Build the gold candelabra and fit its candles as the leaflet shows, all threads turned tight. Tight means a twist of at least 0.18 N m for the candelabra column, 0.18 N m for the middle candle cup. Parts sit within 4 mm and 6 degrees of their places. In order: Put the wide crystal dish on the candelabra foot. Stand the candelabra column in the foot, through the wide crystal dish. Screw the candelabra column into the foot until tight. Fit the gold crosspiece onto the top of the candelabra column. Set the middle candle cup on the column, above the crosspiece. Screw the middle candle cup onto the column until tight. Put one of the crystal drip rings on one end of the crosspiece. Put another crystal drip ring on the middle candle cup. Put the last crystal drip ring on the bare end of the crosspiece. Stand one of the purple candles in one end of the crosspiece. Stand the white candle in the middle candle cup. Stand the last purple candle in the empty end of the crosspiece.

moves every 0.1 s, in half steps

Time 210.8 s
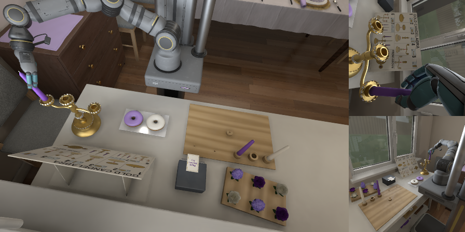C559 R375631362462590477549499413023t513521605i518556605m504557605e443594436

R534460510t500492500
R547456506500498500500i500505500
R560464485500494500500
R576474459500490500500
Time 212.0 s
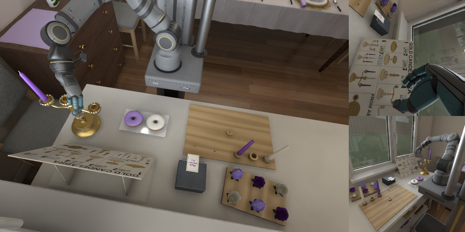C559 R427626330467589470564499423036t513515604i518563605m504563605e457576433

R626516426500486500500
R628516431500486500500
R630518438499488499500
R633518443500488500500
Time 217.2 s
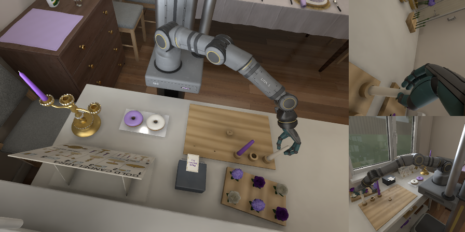C559 R623672316475588460583499445016t513528603i518555604m504558604e549608390

Rt499491502i500505501m500502501
Ri500504501
R499498499
Rt500496501
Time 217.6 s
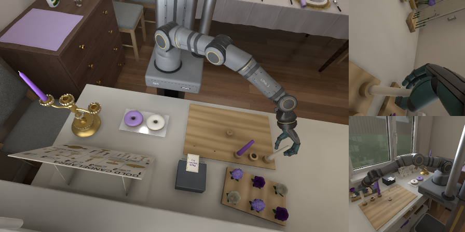C559 R623672316475588460583499445026t512521604i518559605m504559605e549609390

hold
hold
Rt500505500i500496500m500496500
hold
Rt500505500i500496500m500496500
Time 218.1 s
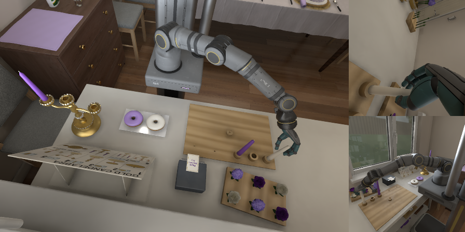C559 R623672316475588460583499445020t513523604i518556605m504556605e549609390

R497498500500502500500t500504500i500496500m500496500
Rt500504500i500496500m500496500
R497500500500500500500t500504500i500496500m500496500
Rt500504500i500495500m500496500
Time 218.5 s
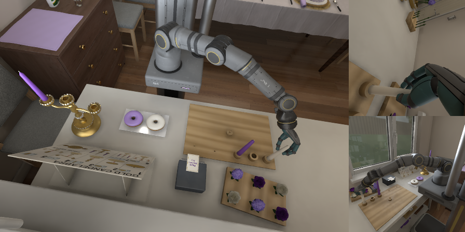C559 R623672316474588460583499444012t513527605i518552605m504552605e549609390

R497498500500498500500t500499500i500495500m500501500
Ri500495500m500501500
R497496500500500500500t500504499i500499500m500499500
R499484499t501510497i500498498m500497499
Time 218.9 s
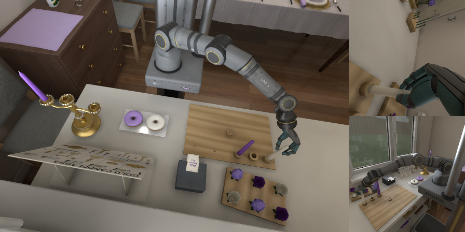C559 R623672316474588460583499445011t513527605i518549606m504552605e549609390

R499470499t501510498i500499499
R497458500t500506499i500498499
R496454502t500506499i500497499m500497499
R492448500500498500500t500506498i500495498m500496498
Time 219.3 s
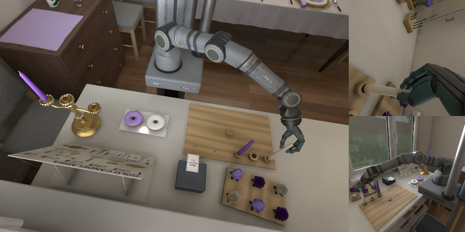C559 R623664316475588460583499445009t513529605i518549605m503552605e548606390

R483442498500496500500t500507498m500496499
R460432496500494500500t500508498m500495499
R435428494500492500500
R409430492503490500500t500508497m500495498
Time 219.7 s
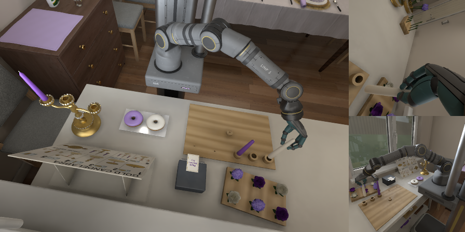C559 R615652315476588459586499449007t513530605i518547604m503552606e541594390

R392438489503490500500t500509497i499496499
R382448488503492500500t500510496m501494497
R378456487500492500500
R376464486501492501500
